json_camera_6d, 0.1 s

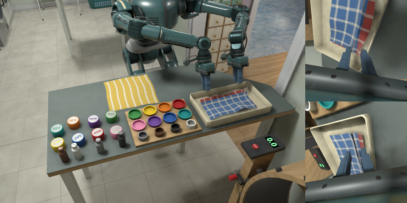R 257 -68 1169, 14 94 31, -26 -27 93, 24. L 423 -106 1208, 15 93 32, -25 -28 93, 24. Base. Camera 822, -2 -74 -67
{"right": {"position": [0.257, -0.068, 1.169], "rotation": [-0.954, 0.213, -0.211, -0.265, -0.266, 0.927], "gripper": 0.024}, "left": {"position": [0.423, -0.106, 1.208], "rotation": [-0.956, 0.217, -0.197, -0.255, -0.281, 0.925], "gripper": 0.024}, "base": [0.000, 0.000, 0.000]}

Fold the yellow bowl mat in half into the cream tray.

{"right": {"position": [0.252, -0.084, 1.169], "rotation": [-0.954, 0.213, -0.211, -0.267, -0.285, 0.921], "gripper": 0.028}, "left": {"position": [0.418, -0.121, 1.207], "rotation": [-0.956, 0.217, -0.197, -0.257, -0.299, 0.919], "gripper": 0.028}, "base": [0.000, 0.000, 0.000]}
